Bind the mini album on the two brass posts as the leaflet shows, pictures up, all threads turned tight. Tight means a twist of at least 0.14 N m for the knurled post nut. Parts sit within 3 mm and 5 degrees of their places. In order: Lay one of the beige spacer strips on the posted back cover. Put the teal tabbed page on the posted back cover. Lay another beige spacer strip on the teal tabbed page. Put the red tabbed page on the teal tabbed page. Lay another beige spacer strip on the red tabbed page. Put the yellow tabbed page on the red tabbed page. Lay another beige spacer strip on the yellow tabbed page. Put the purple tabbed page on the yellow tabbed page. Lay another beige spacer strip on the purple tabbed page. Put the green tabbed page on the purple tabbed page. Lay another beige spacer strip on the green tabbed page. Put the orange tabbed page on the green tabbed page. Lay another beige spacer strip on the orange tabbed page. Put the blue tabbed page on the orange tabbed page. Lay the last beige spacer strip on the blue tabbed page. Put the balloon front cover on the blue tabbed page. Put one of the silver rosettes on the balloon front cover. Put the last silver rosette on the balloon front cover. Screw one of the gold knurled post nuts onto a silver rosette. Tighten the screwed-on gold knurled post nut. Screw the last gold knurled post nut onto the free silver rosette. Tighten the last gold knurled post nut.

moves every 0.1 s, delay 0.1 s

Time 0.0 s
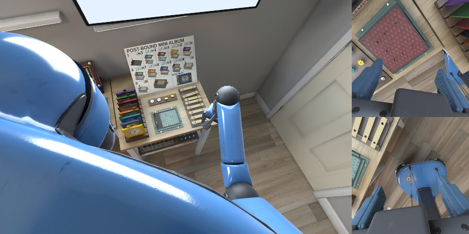C562 R543677333500600500584500446094e549642257 L384688377500600500584500446094e432638313

hold
B501500503
B504500511
R500500500 L500500500 B509501522
B513502532
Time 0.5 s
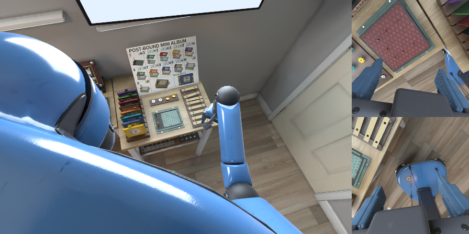C562 R543677334500600500584500446094e549642257 L384688377500600500584500446094e432638314

B516503541
B520503551
B523503559
B526504565
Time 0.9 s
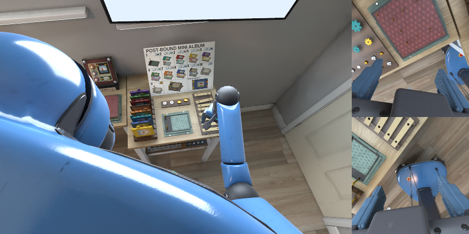C562 R543678334500600500584500446094e549642255 L384688377500600500584500446094e433638314

B527505571
B529505575
B530505577
B530506577
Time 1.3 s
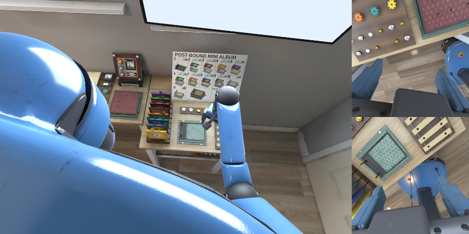C562 R543677334500600500584500446094e549642254 L384688377500600500584500446094e433638314

B529506576
B528505574
B527504571
B525504565
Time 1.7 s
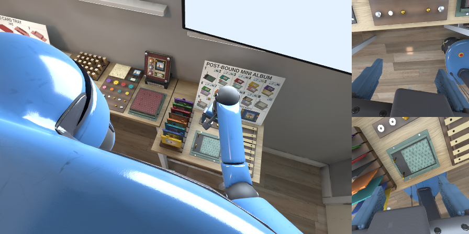C562 R543678333500600500584500446094e549642254 L384688377500600500584500446094e433638313

B523503557
B520503550
B516502541
B512502531
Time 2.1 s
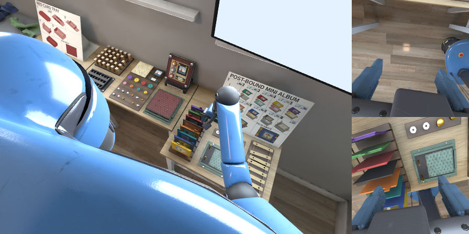C562 R543678333500600500584500446094e549642257 L384688377500600500584500446094e432638313

B508501521
B503501510
hold
hold
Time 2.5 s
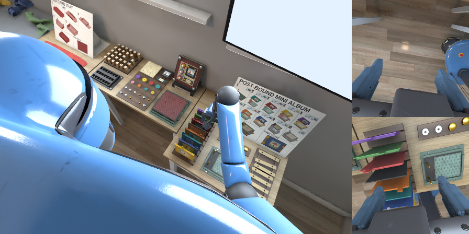C562 R543678333500600500584500446094e549642257 L384688377500600500584500446094e432638313

hold
hold
hold
hold
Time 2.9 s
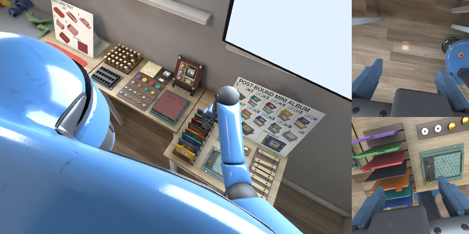C562 R543677334500600500584500446094e549642258 L384688377500600500584500446094e432638314

hold
hold
R502502495500502500460
R506505491500506500460
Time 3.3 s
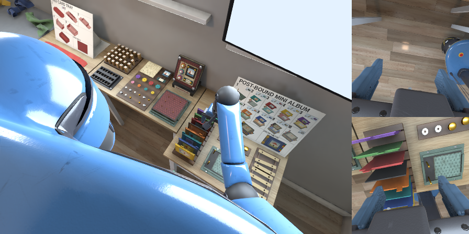C562 R543678333500600500584500446094e549642257 L384688377500600500584500446094e432638313

R511509484500510500460
R515513478500514500500
R517515474500516500460
R518516472500517500460
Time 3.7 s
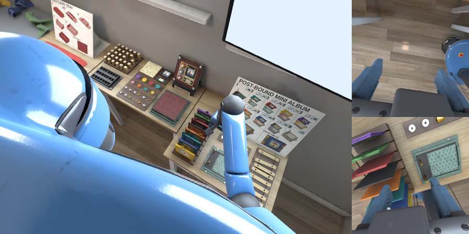C562 R549682325500600500573500432061e551646250 L384688377500600500584500446094e432638313

R518517471500518500472
R518517471500518500500
R518516472500518500500
R518516472500518500500
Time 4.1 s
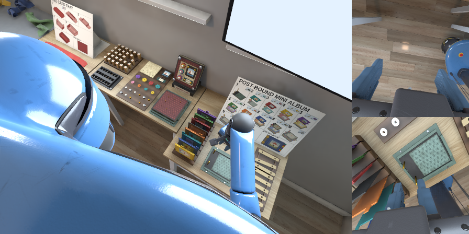C562 R557690313500600500552501415026e553650237 L384688377500600500584500446094e432638314

R519517472500518499500
R519517471499518499500
R518516472500517500500
R518516472500517500500
